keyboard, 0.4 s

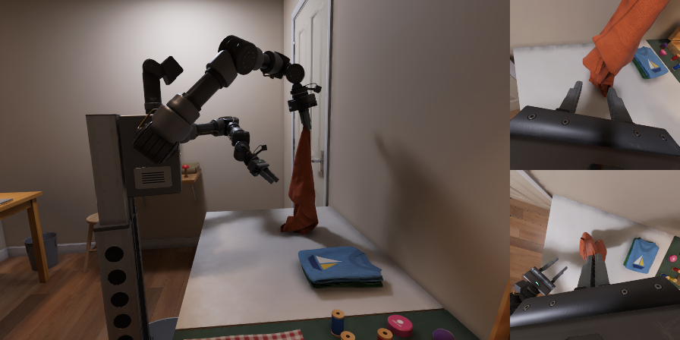R 208 40 1137, 23 97 3, 56 -11 -82, 4. L 77 277 1238, 69 59 -41, -45 -9 -89, 46. Base. Camera 468, 0 18 98, 100 2 0

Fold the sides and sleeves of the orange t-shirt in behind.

R> a2 s2 k3 q14 x1 L> d11 r1 w6 k3 e9 l3 x3
